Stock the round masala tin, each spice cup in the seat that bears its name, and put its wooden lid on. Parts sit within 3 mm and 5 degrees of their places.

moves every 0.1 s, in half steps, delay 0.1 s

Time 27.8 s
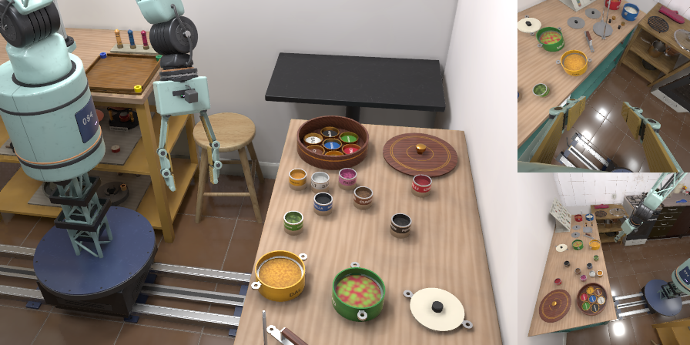C539 R454708508507588454406490467089e403526576

R612518510481480493485
R609516516481480490500
R608516522483480488500
R608518526485480488500
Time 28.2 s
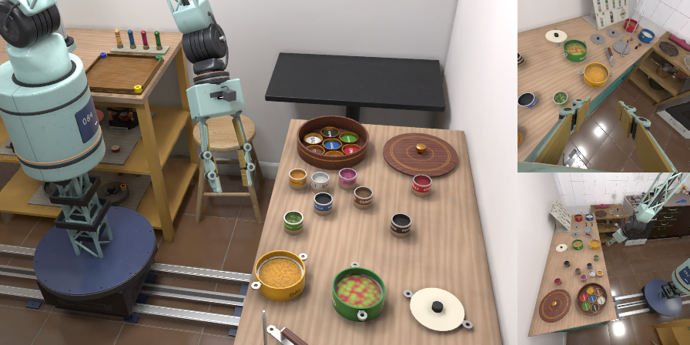C539 R477712510517581444411488456068e419535580

R607520532486482486500
R602520539488482484500
R599522543490480485500
R595524544492480485500
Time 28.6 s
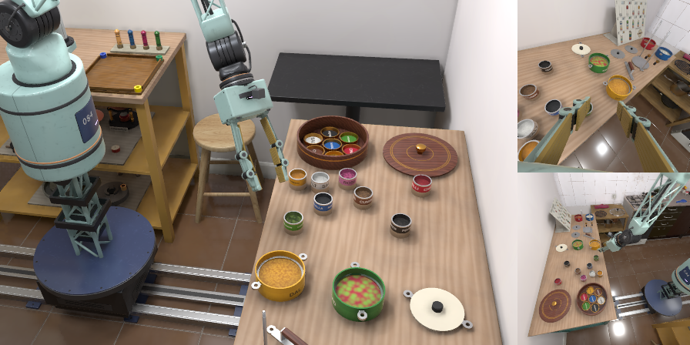C539 R502717519532573439417490445068e435546587

R594530552494480485500
R590534556496480483500
R580540555498482484500
R566548553500484486500
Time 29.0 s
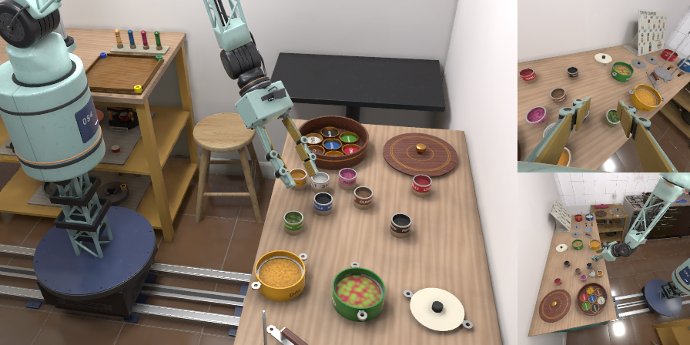C539 R519723529544568441423495436068e443554591

R549546543501486490500
R527538524501490492500
R507526509
R500514500
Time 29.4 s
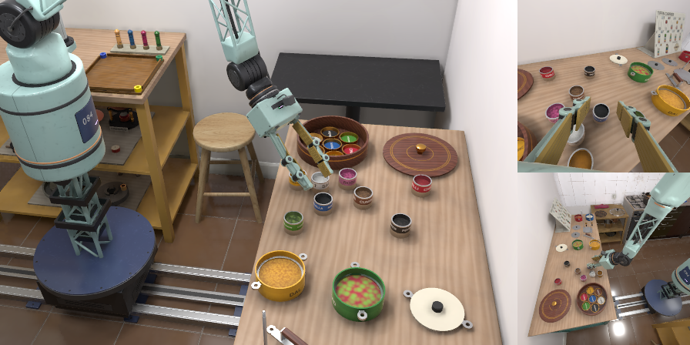C539 R529732537552564444428499431068e452564594

hold
R498500498
hold
hold
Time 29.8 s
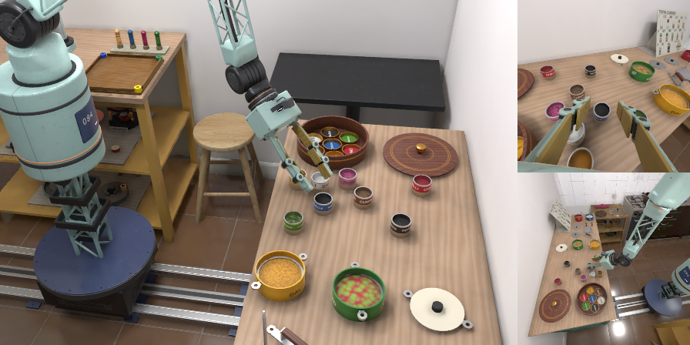C539 R529733537553564445428500430068e452565593

R502512496
R509524491
R514538488
R516542486
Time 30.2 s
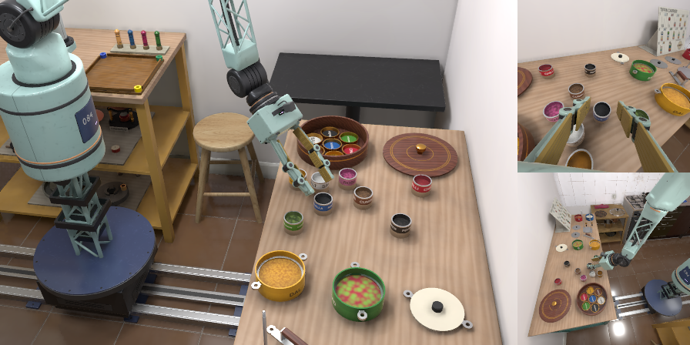C539 R530738535553565445428500431068e454570592

R514538488
R511530489500498500480
R505516495
R502508496
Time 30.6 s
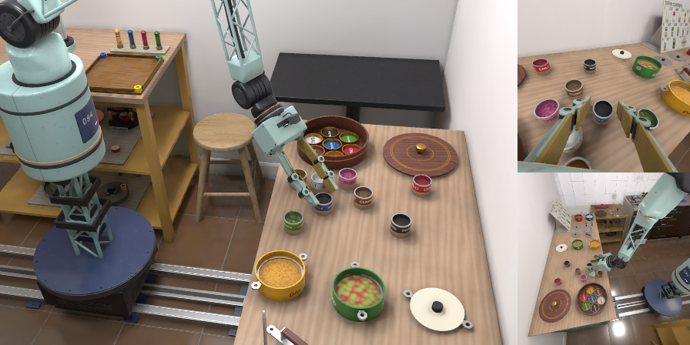C539 R533745533553565445429500430061e458576589

R500502498
hold
hold
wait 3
R500490500
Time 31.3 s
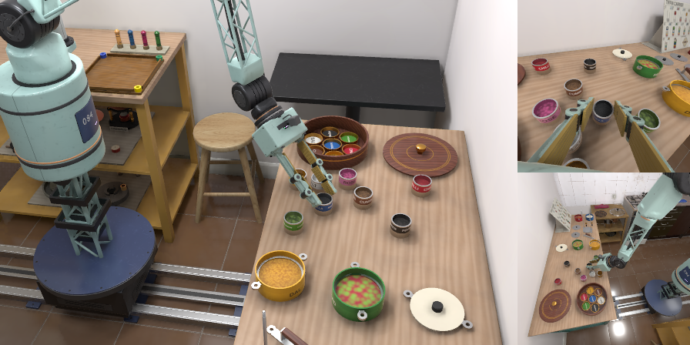C539 R533745533554565446429500430051e458576589

R502476502
R503450508
R504432519
R507424539
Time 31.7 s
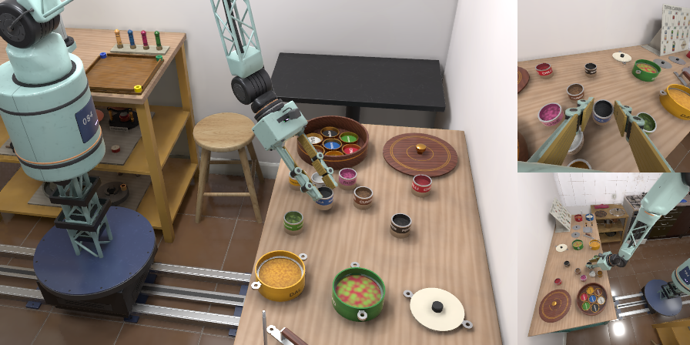C539 R533736535554564446429500430051e454568592

R512426560
R516442581
R518458593500500500500
R521476600498498500500
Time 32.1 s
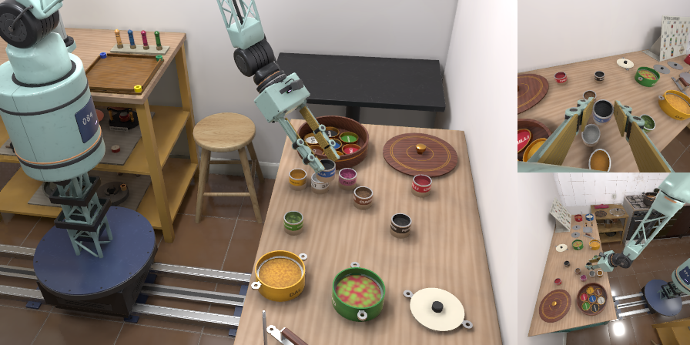C539 R536723550554565446429500430051e450558605

R521488602
R521496604500498500500
R521498604
R521500602
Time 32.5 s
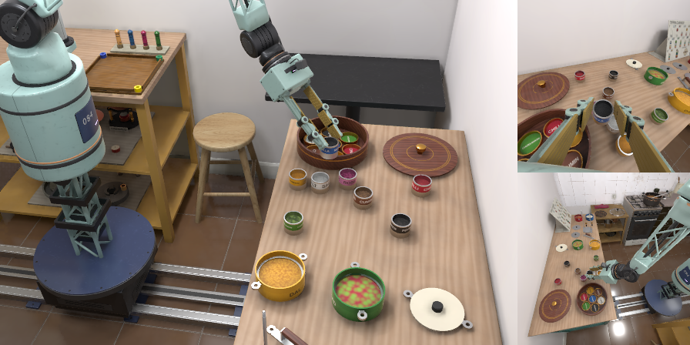C539 R540721572554564446430500429051e452557622

R521502602500498500500
R521504604500496500500
R519508601
R517518587
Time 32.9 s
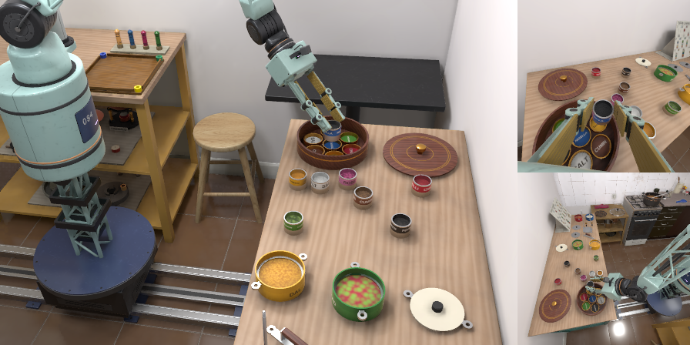C539 R544722591555564446430499428051e453558634

R515528571502498500500
R509530543
R504526519
R502516502
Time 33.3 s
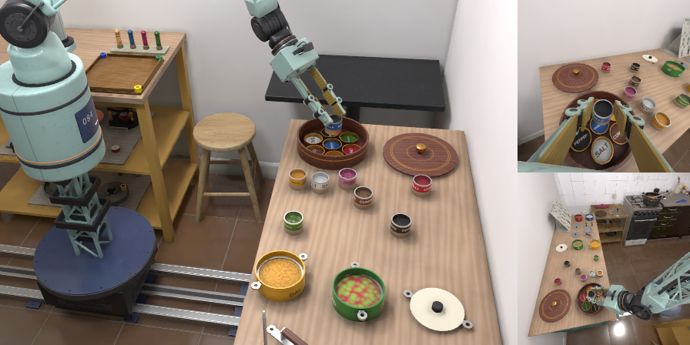C539 R547728604555565447431499428051e457564646

hold
hold
R498498500
hold
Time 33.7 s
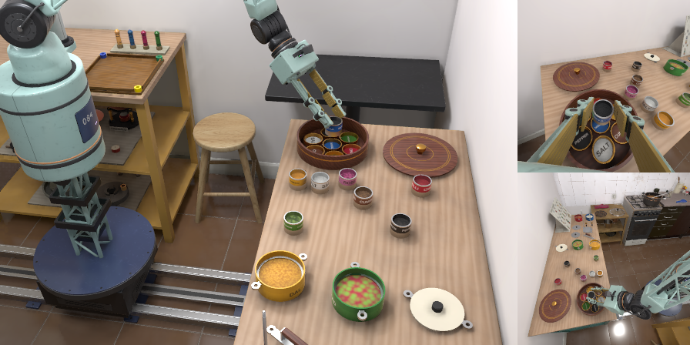C539 R547729604555565448431500427051e457564645

hold
R500512500
R500526500
R500540502
R498544502
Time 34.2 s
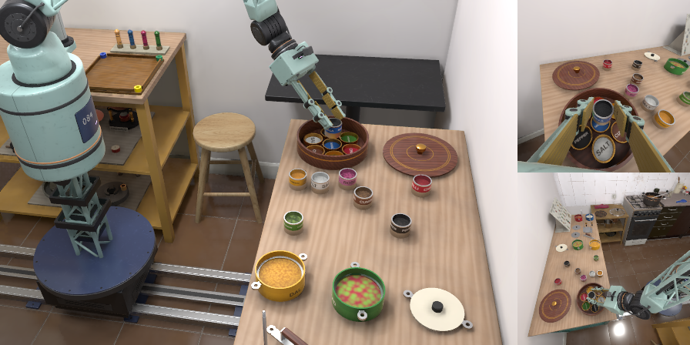C539 R547732604555565448431500428051e460567646

R500542502498498498500
R500536500
R500526500
R498518500502500500510
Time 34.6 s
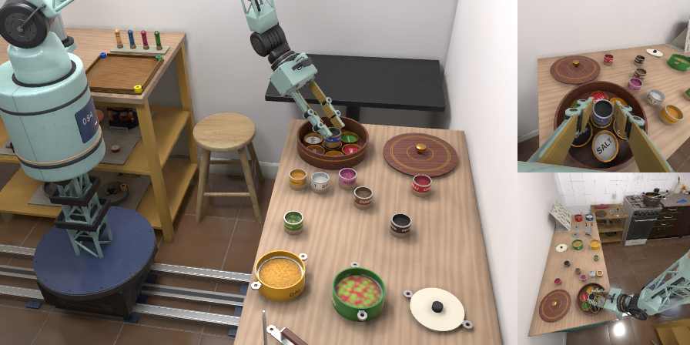C539 R547741604556564447431500427051e464574646

R498510500502500500505
R500504500
hold
hold
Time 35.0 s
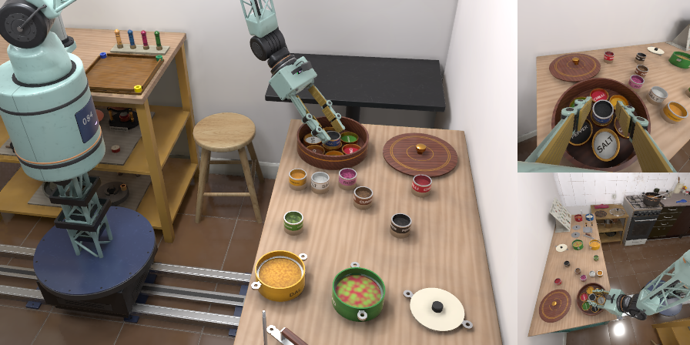C539 R546743604556564448431500427061e464575646

hold
hold
hold
R498488502
R496470501500500500512
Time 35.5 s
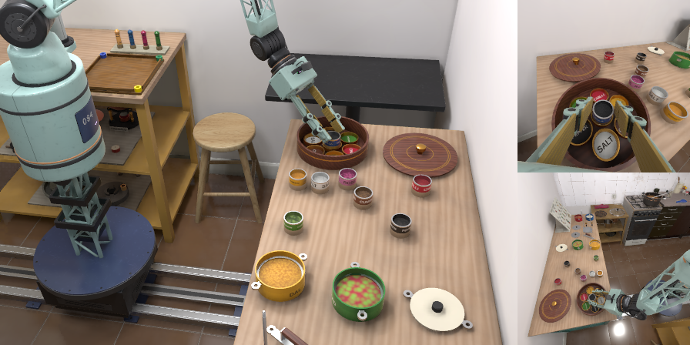C539 R546743604556565448431500427056e464575646

R495446489
R500430468
R512434437500502500500
R524452410
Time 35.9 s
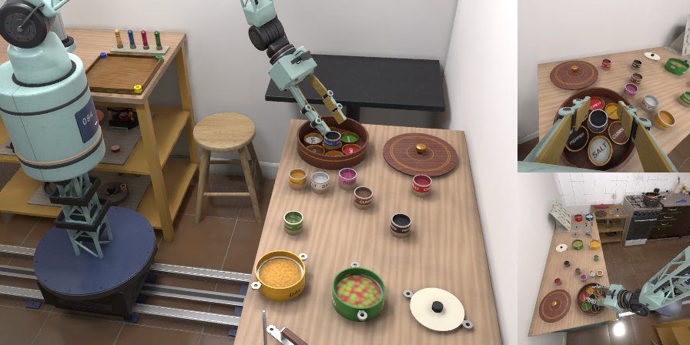C539 R547729598556564448431501427068e458564641

R534476395498502500500
R536486392
R538494394
R538498390498502498500
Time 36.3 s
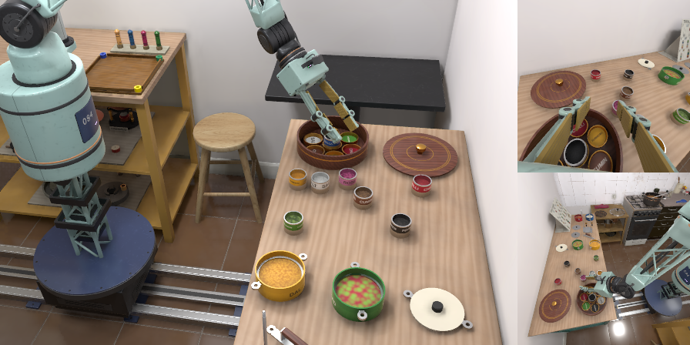C539 R553725579555564447431500428068e457563629

R538500392
R538502394
R538500392499500496500
R538500390
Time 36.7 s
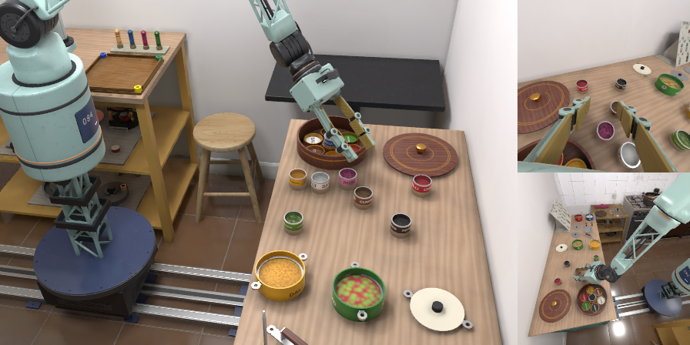C539 R562725552554564446429500429068e458569609

R538500392
R538502392498500498500
R540510392
R541520398497502496500
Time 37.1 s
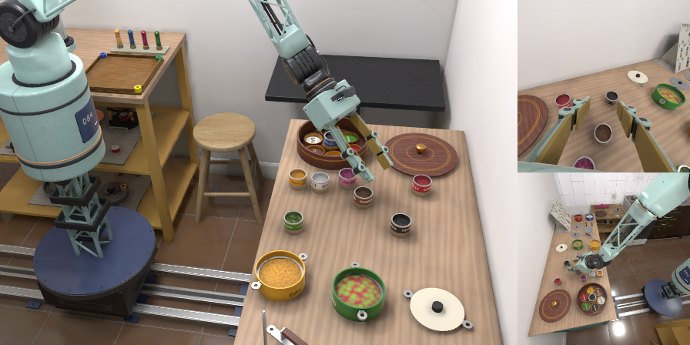C539 R570726529554564445429500430068e459576595

R540536410
R535544430
R526542457
R515532478
